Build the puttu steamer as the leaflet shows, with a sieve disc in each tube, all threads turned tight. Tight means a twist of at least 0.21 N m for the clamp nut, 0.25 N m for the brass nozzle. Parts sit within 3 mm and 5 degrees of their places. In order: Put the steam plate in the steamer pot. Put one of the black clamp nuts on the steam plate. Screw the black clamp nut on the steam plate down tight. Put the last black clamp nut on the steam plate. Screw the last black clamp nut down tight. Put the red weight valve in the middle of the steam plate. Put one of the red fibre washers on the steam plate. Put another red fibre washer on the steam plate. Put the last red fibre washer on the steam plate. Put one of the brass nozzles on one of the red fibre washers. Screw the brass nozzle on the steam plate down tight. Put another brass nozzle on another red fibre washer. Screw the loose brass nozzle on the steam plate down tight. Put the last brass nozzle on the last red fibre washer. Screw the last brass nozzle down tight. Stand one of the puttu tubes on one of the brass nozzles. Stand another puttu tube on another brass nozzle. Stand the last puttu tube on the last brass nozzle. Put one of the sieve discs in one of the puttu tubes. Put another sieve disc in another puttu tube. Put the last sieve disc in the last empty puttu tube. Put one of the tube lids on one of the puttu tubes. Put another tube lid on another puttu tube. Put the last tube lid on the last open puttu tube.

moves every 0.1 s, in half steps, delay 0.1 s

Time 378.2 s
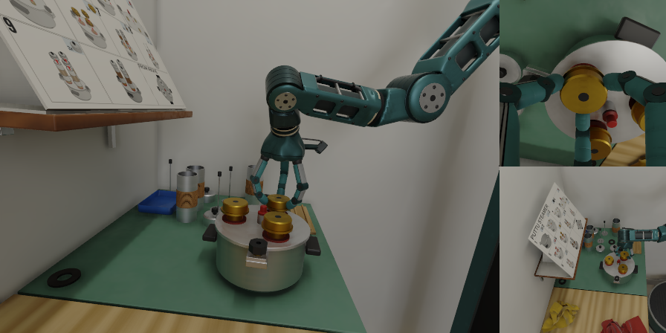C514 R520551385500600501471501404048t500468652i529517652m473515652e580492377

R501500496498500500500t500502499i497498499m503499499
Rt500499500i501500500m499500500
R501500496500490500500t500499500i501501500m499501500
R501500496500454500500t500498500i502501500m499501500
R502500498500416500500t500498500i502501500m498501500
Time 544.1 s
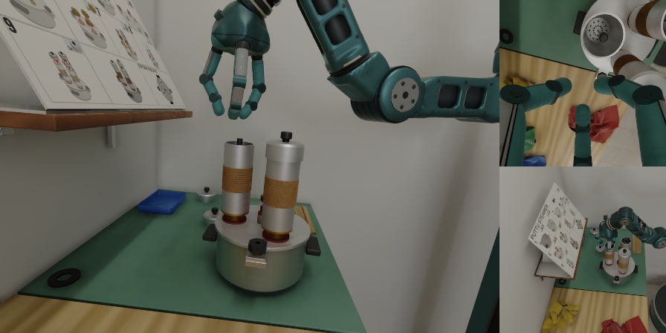C514 R492504360494600502593506465030t500477652i520512652m480512652e558494364

hold
hold
R499496518500502502500t500497500i502501500m498501500
R491496542498504502500
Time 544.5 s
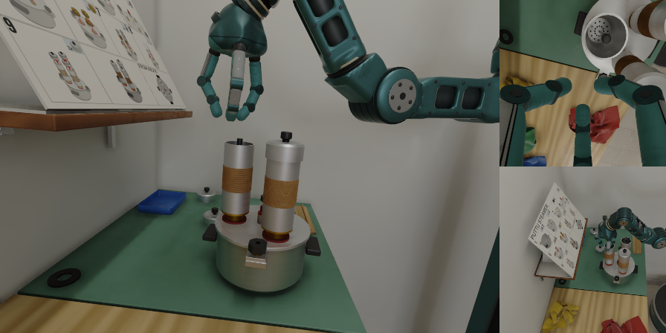C514 R492504360494600502593506465030t500477652i520512652m479512652e558494364

R484506570498506502500i502501500
R482516591498508502500
R481528599498508502500
R481536599498506502500
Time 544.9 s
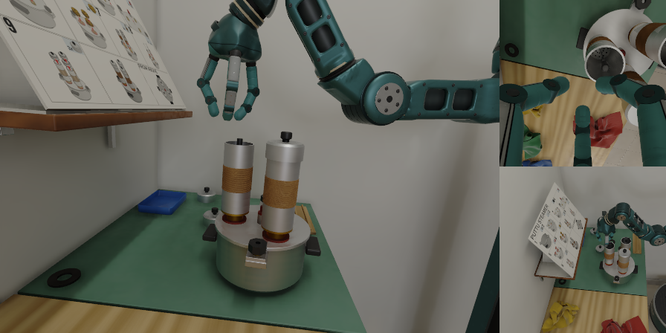C514 R489506375493600502592507461035t500474652i522513652m478513652e556496375

R483544595500506502500
R484550590500506502500
R485560586500506500500
R489566583500506500500
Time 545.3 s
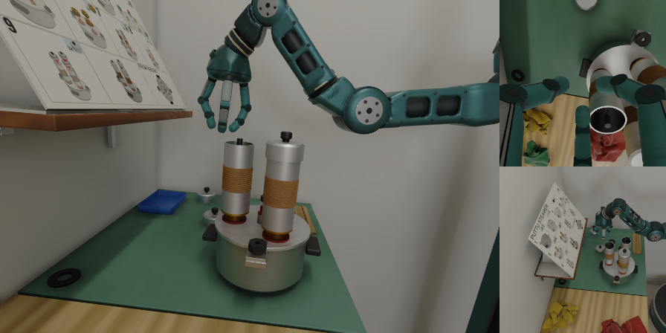C514 R485515394492600501590508457035t500474652i522513652m478513652e557502386

R492572579
R493578572500504502500
R493584564500506500500
R494586558500506500500
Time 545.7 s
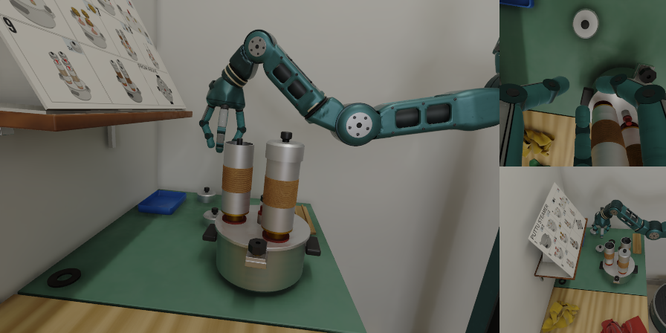C514 R483531410492600501588508454035t500474652i522513652m478513652e559510395

R495592552500504500500
R494596544500504500500
R494600534500504500500
R494594521
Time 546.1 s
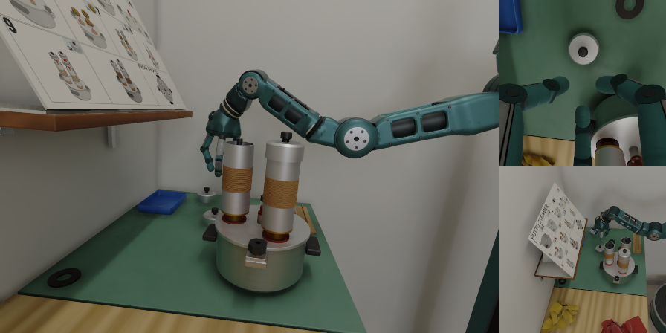C514 R482548419493600501587507451035t500474652i522513652m478513652e562516399

R496578513500502500500
R497554507
R498528502
hold
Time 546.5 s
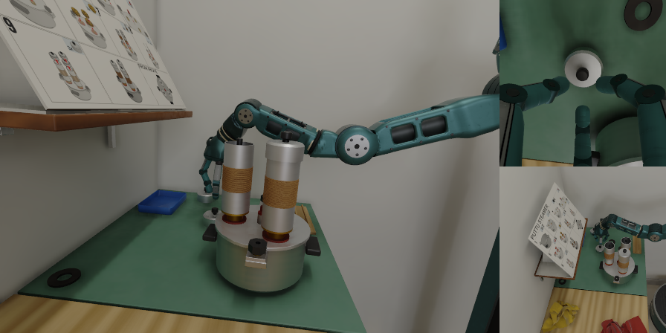C514 R481565423494600501586506450035t500474652i522513652m478513652e564520400

hold
hold
R498516500500490500500
R494532501500482500500
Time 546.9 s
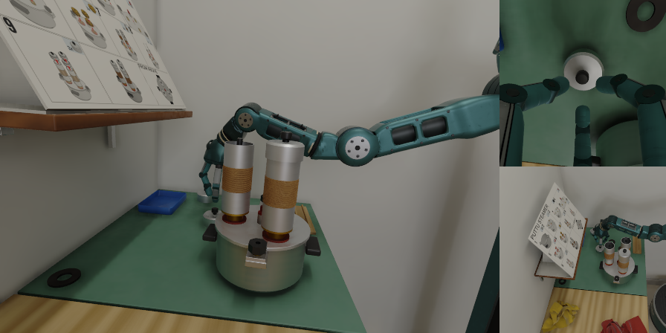C514 R481566423493600501587507452035t500474652i522513652m478513652e564520400

R494542501500482500500
R494538501500486502500
R498536500
R500530500500498500500
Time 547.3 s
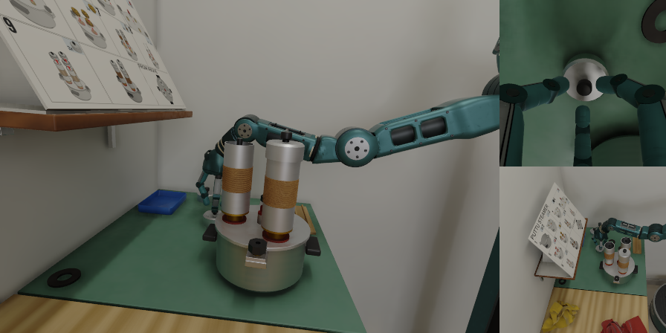C514 R480574423493600501592507461035t500474652i522513652m478513652e565521401

R500518500
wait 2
Rt500502500i498499500m502499500
Rt500504500i496498500m504498500
hold
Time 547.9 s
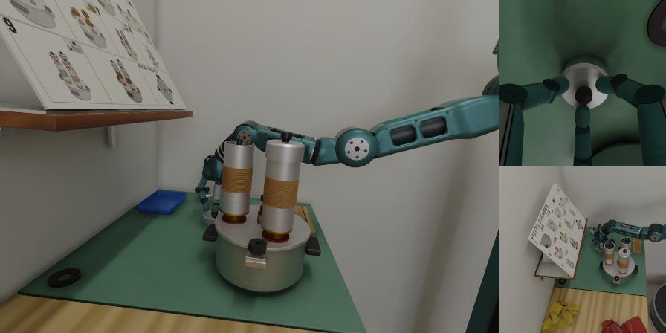C514 R480576423493600501592507461034t500475652i522513652m478513652e565521401

Rt500504500i496498500m504498500
Rt500504500i496498500m504498500
Rt500504500i496498500m504498500
Rt500504500i496498500m504498500
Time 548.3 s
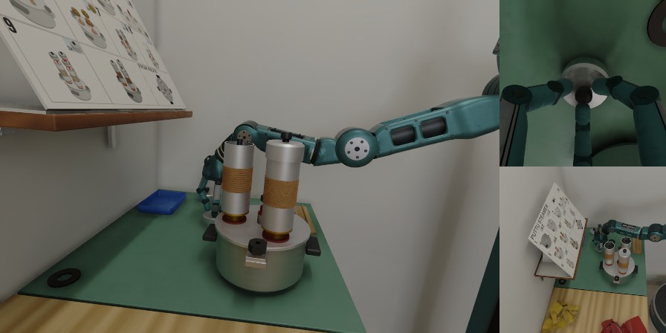C514 R480576423493600501592507461023t500480652i517510652m483510652e565521401

Rt500504500i496498500m504498500
Rt500504500i496497500m504498500
Rt500504500i500500499m500500499
Rt500502499i496498498m504498498
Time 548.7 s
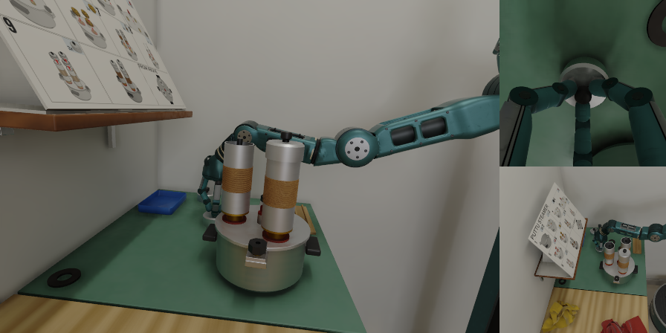C514 R480576423493600501592507461017t500484653i515509653m485509653e565521401

Rt500505497i491495495m509495495
Rt500509495i485492492m514492492
Rm514492492
R500498500
R500490500
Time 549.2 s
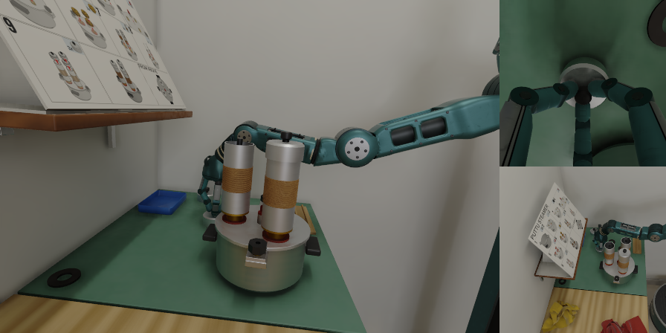C514 R480576423493600501592507461014t500485652i514508652m486508652e565521401

R500480500m513493493
R500474500
R500476500
R500484500
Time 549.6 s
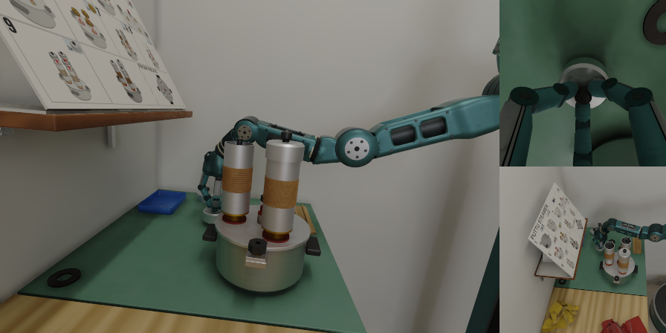C514 R480572423493600501592507461014t500485652i514508652m486508652e565521401

hold
hold
hold
R502480498500502500500
R504454497500506500500
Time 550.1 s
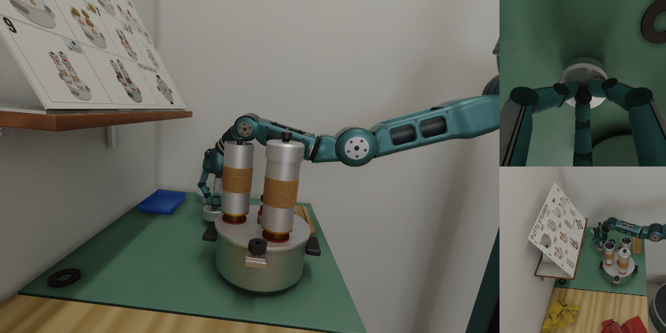C514 R480571423493600501592507460014t500485652i514508652m486508652e564520401

R505424493500508500500
R508404488500510500500
R511392480500508500500
R512392476500506498500
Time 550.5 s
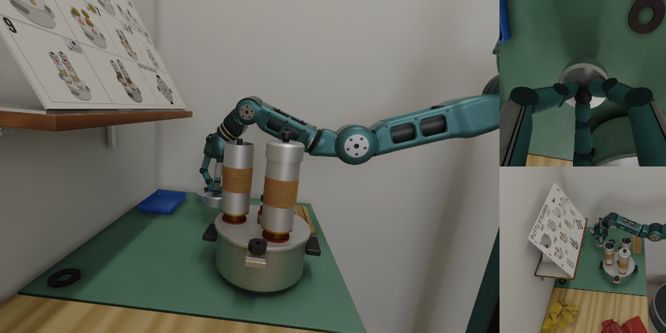C514 R481555421492600501589507455014t500485652i514508652m486508652e563517400

R515394469500504498500
R516396465500504498500
R517398458
R518400454500502498500
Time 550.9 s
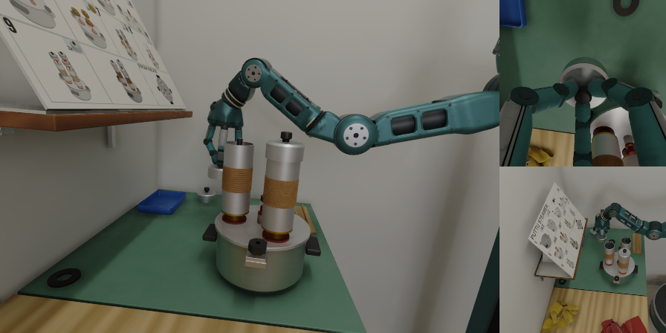C514 R484536416493600501588507453014t500485652i514508652m486508652e560512397

R521406445
R522412439
R522418431
R523424425502498498500
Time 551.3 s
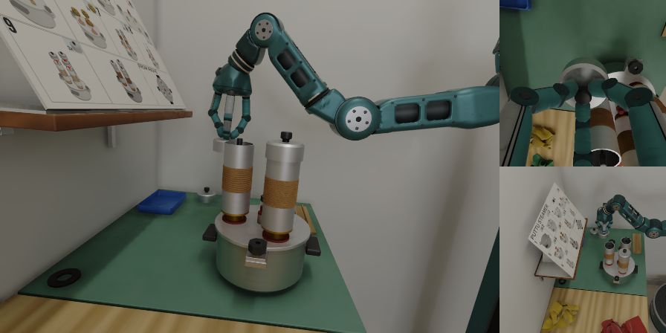C514 R488514403493600501587506452014t500485652i514508652m486508652e557501389

R525432416
R526444410500496498500
R526462406500490498500
R522482411500486498500
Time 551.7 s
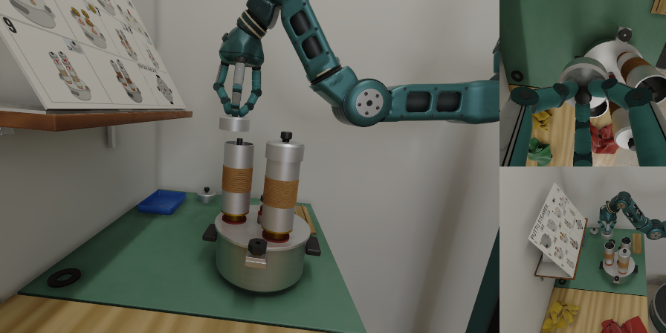C514 R494501386494600501589506454014t500485652i514508652m486508652e556495378

R513510437500488498500
R505528469500492498500
R501526494
hold
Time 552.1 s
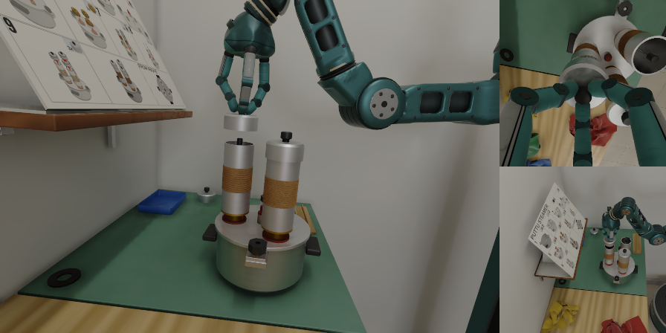C514 R496504374495600501592505461014t500485652i514508652m486508652e557498373

hold
hold
R500510498
R500522498
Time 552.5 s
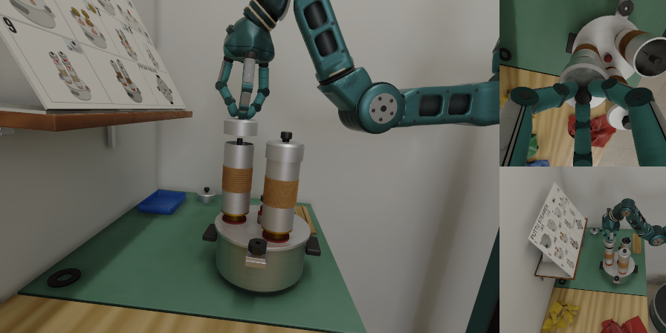C514 R496504375495600501592505461014t500485652i514508652m486508652e557499373

R500528500
R500526500
R500524500
R500520500
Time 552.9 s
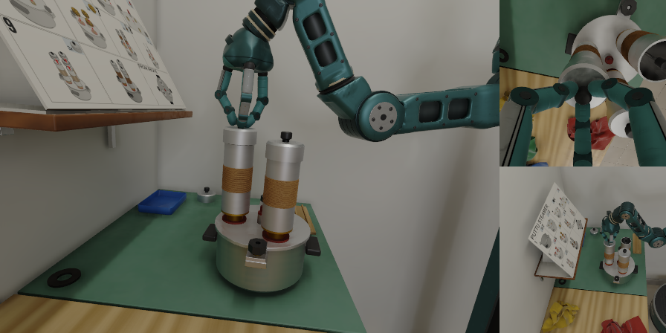C514 R496510375495600501592505461014t500485652i514508652m486508652e558504373

R500512500i486493493m513494494
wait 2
Rt500507497i489495495m510495495
Rt500502499i496498498m504498498
Rt500499500i501500500m499500500
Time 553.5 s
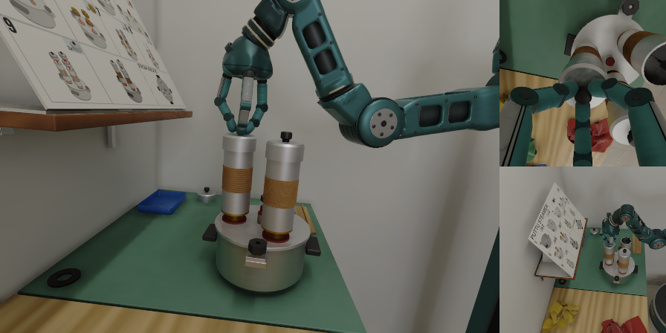C514 R496512375495600501592505461018t500484652i515509653m485509652e558505373

Rt500499500i501501500m499501500
R500502500t500498500i502501500m498501500
Rt500498500m498501500
Rt500494500i505503500m495503500
Ri506503500
Ri506504500
Rt500498500i505503500
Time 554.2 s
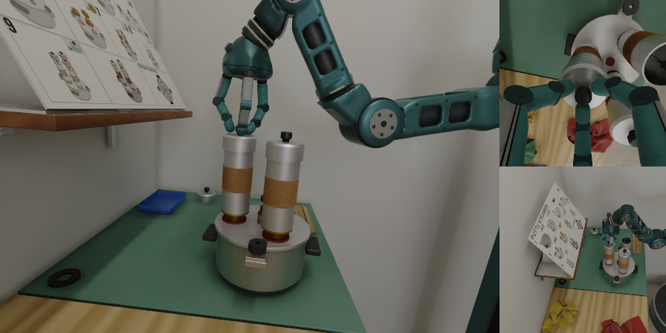C514 R496512375495600501592505461028t500478652i519511652m481511652e558505373

R500498502i504502500
R500484500
R500470500i500500501
R500462500i498499500
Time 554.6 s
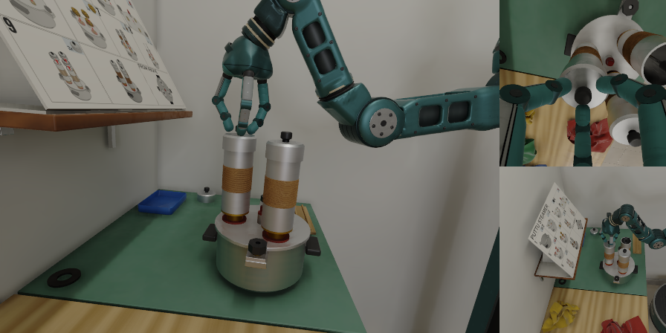C514 R496511375495600501592505461032t500477652i523513652m480512652e558504373

R502466500
R500478500i498499500
hold
hold
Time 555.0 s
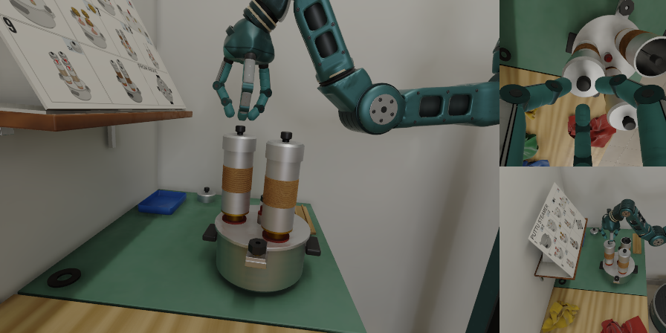C514 R496504375495600501592505461031t500477652i521512652m480512652e557499373

hold
R504490520500508502500t500497500i502501500m497501500
R507482541500514502500
R511486573499524504500
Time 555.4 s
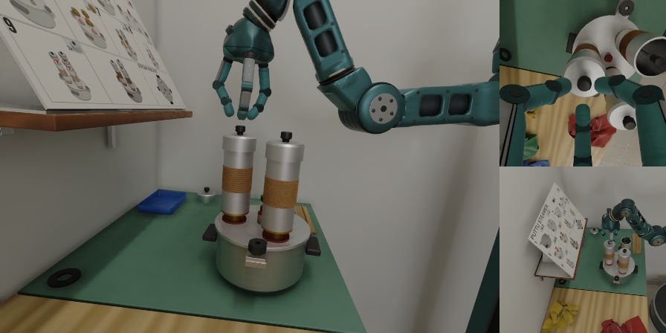C514 R496503377494600501590506458033t500475652i521512652m479512652e556498375

R513498597499534504500
R512512610498538502500
R510518610500538502500
R510526610500538502500
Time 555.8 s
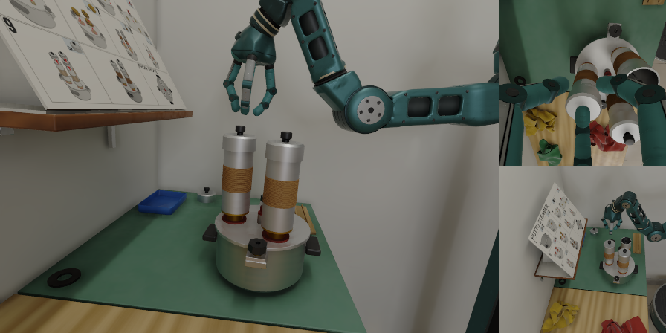C514 R499504396492600502578507438036t500474652i523513652m477513652e556501386

R512528610500536502500
R511530608498534502500
R509532608498534502500
R509536608498534502500
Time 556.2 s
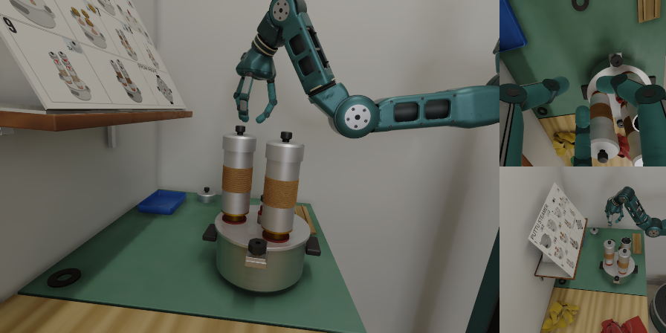C514 R501509419491600503560508420036t500474652i523513652m477513652e558504398

R509536606498534502500
R508540602498534502500
R507542596499532504500
R508538576499526504500
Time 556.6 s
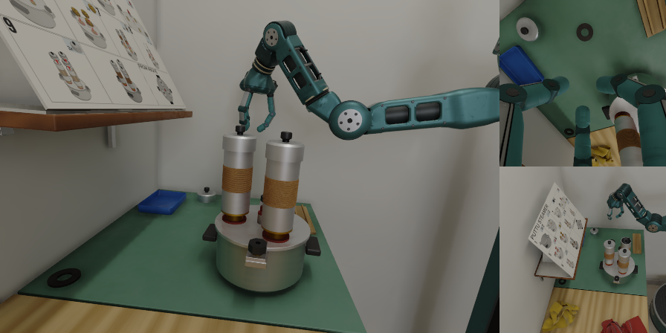C514 R502517440491600503539507408036t500474652i523513652m477513652e562506409

R505530552498518502500
R502518524500508502500
R499506508
hold
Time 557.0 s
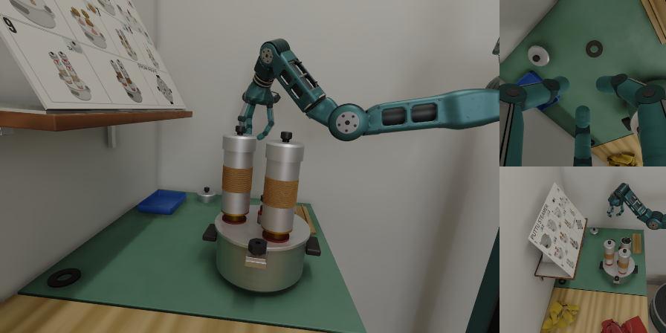C514 R503523450489599503529506404036t500474652i523513652m477513652e563508413

hold
B501500500
B508500500
B521500500
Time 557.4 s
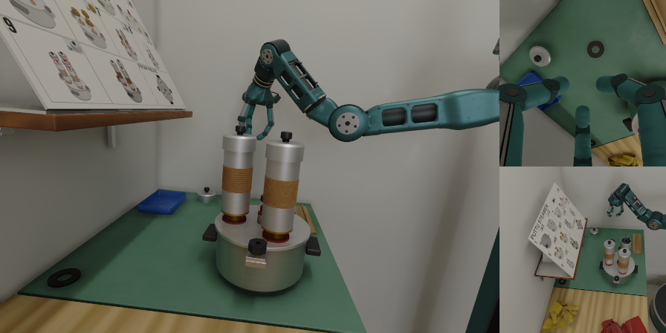C514 R503522450489599504529507404036t500474652i523513652m477513652e562508413

B536500500
B548500500
R490508500 B558500500
B563500500
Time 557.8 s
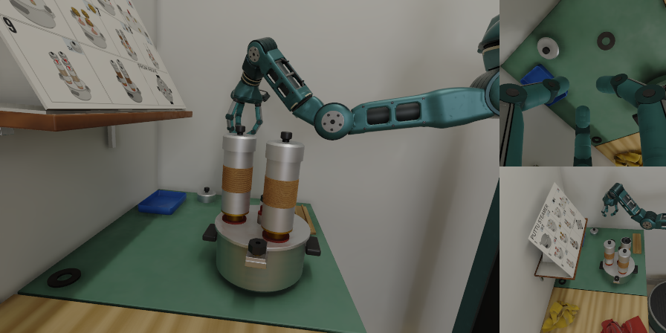C514 R488522451489599504529507405036t500474652i523513652m477513652e544508414

B563500500
B559500500
B552500500
B540500500
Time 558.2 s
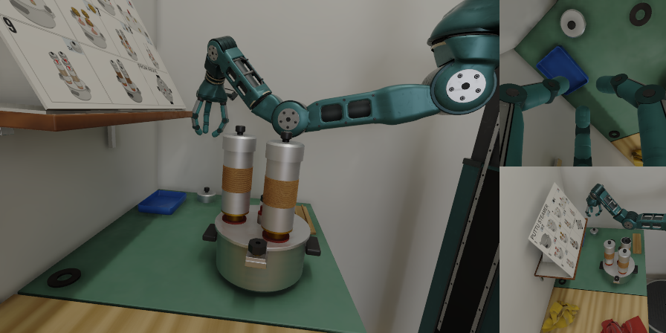C514 R462523452489599504529507405036t500474652i523513652m477513652e520508415

B525500500
B511500500
hold
hold
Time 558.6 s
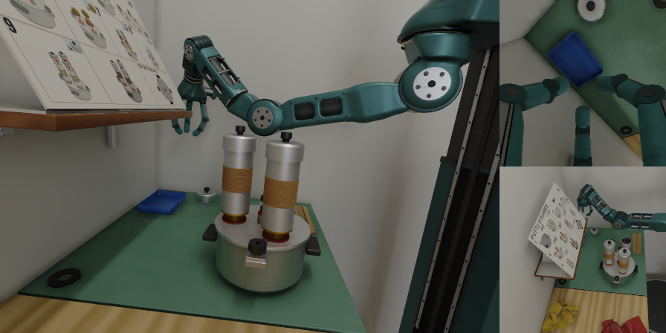C514 R452523452489599504529507405036t500474652i523513652m477513652e513508415

hold
hold
hold
hold
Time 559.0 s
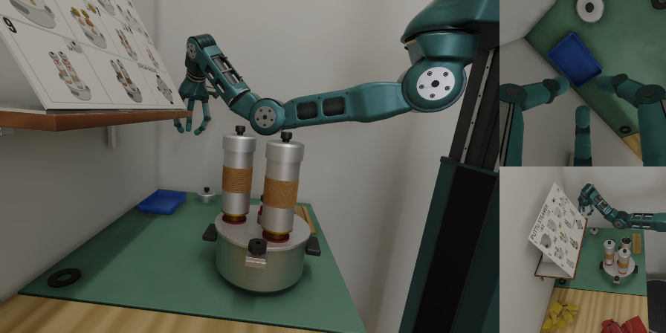C514 R453523452489599504529507405036t500474652i523513652m477513652e513508415

hold
R506512509498506498500
R510530521497512496500
R520556531497520496500
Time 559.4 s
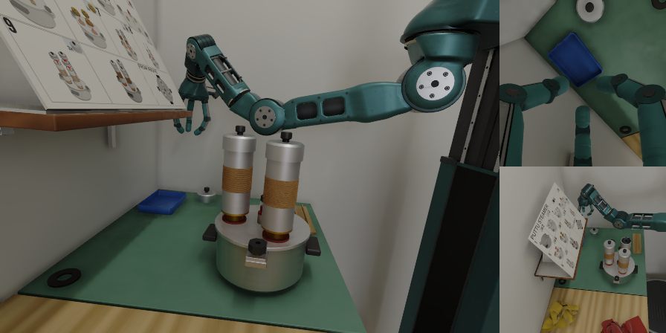C514 R454524453490599503526506404036t500474652i523513652m477513652e514508416

R528574533497526496500
R537586534497530496500
R536588532499532496500
R534590530501532496500
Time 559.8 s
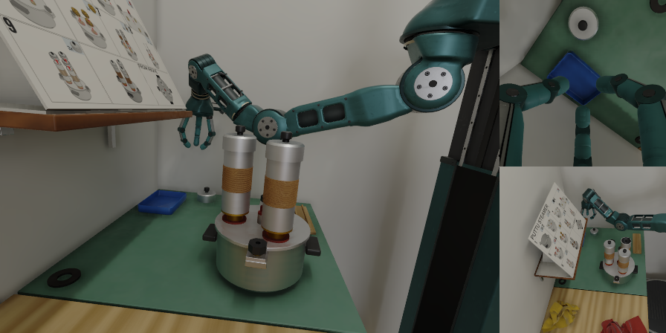C514 R460539460493600503508504400036t500474652i523513652m477513652e518518418

R530588531503532495500
R525584528503532495500
R518576523503530495500
R511560518504524497500
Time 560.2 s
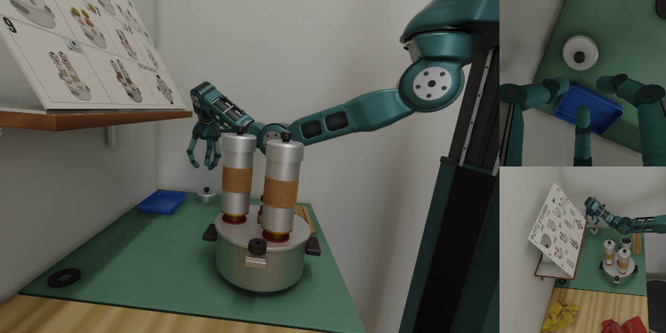C514 R466557466497600506486505401036t500474652i523513652m477513652e521523419

R504544513502516498500
R501524506502508498500
hold
hold
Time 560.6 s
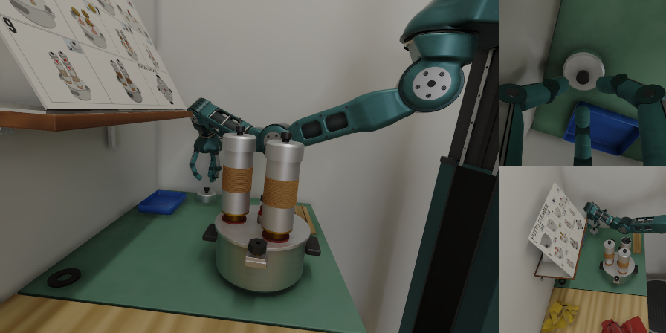C514 R467565469499600507476507403036t500474652i523513652m477513652e521523420

hold
R500516500
R498532502498500500500
R498542502
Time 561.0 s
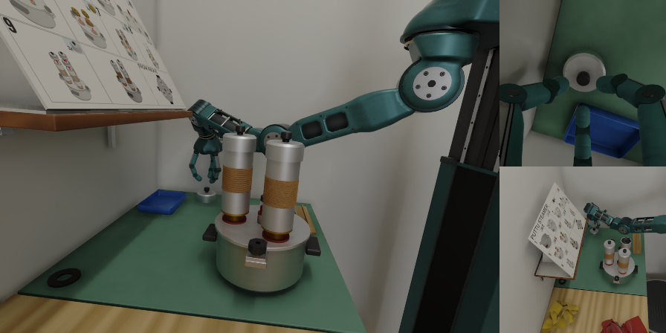C514 R467568469499600507476506403036t500474652i523513652m477513652e522523420

R499538504
R500536502
R500530502t500500501
R500518502
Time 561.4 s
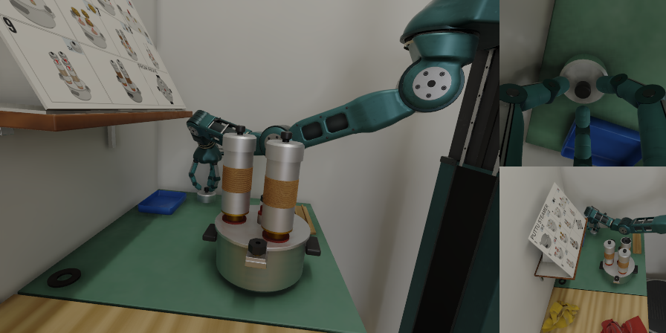C514 R467576469499600507476506403036t500474652i523513652m477513652e522524420

R500506502
hold
Rt500506500i496498500m504498500
hold
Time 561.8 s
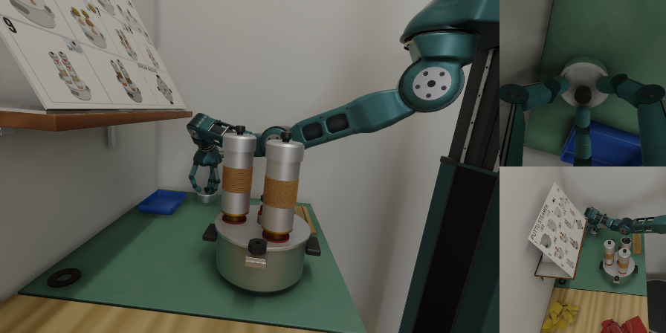C514 R467576469499600507476506403035t500475653i522513652m478513652e522524420

Rt500506499i496498500m504498500
Rt500506500i496498500m504498500
Rt500506500i496498500m504498500
Ri496498500m504498500
